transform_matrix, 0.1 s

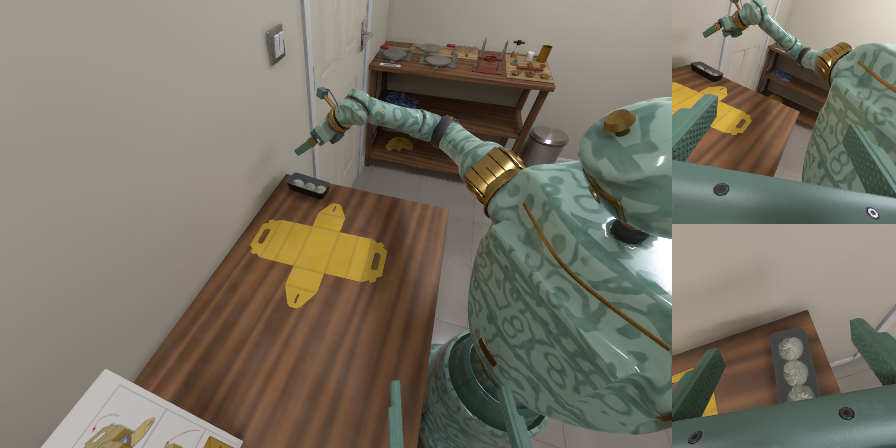R 413 -658 200, 55 -49 -68, -66 -75 1, 110. L 393 103 320, -34 -94 -7, -94 33 12, 110. Base. Camera 539 160 712, -17 -66 -73, -97 25 -1
right matrix: 0.511 -0.661 0.549 0.413 -0.441 -0.750 -0.493 -0.658 0.738 0.010 -0.675 0.200; gripper: 0.110
left matrix: 0.089 -0.935 -0.343 0.393 -0.104 0.333 -0.937 0.103 0.991 0.119 -0.068 0.320; gripper: 0.110
base: 0.000 0.000 0.000

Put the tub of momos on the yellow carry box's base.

right matrix: 0.514 -0.661 0.547 0.415 -0.440 -0.750 -0.493 -0.657 0.736 0.013 -0.677 0.171
left matrix: 0.092 -0.935 -0.342 0.394 -0.103 0.333 -0.937 0.103 0.990 0.122 -0.065 0.291
